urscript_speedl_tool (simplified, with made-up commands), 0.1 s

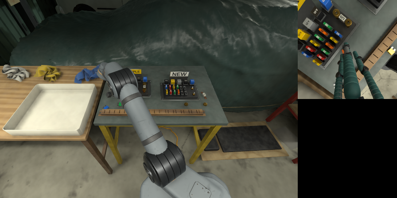R -120 691 646, 28 90 33, 95 -23 -19, 41. Base. Head 0 49. Camera 754, 0 75 66, 100 0 0

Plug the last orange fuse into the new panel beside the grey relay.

speedl(in_tool([-0.016, -0.029, 0.030, 0.00, 0.00, 0.00]), a=5)
rq_move(173)
set_base([0.000, 0.000, 0.00])
set_head([0.00, 0.00])
